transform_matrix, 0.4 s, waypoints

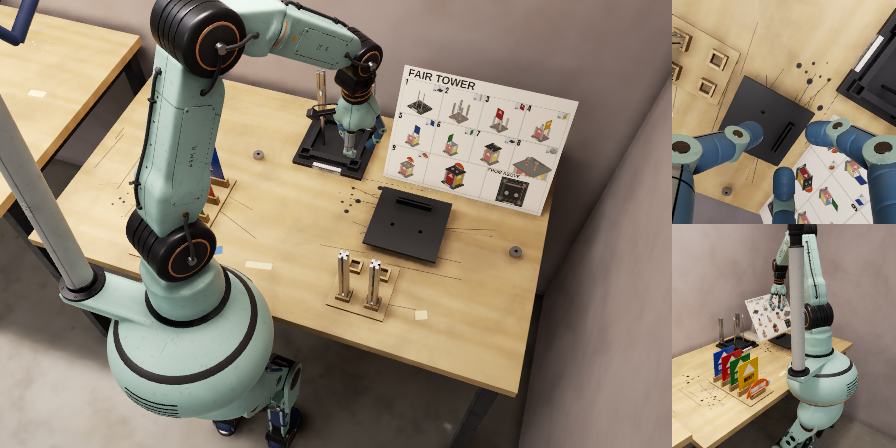R 380 -214 290, 2 -1 -100, 100 0 2, 38, tips 0 -27 146, 23 13 146, -23 13 146. Base. Camera -452 -474 1252, 53 20 -82, 33 -94 -2
matrix: 0.003 1.000 0.019 0.380 1.000 -0.003 -0.010 -0.214 -0.010 0.019 -1.000 0.290; gripper: 0.038; thumb: 0.000 -0.027 0.146; index: 0.023 0.013 0.146; middle: -0.023 0.013 0.146
base: 0.000 0.000 0.000

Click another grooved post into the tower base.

matrix: 0.004 1.000 0.006 0.236 1.000 -0.004 -0.007 -0.242 -0.007 0.006 -1.000 0.278; thumb: 0.000 -0.027 0.147; index: 0.024 0.013 0.147
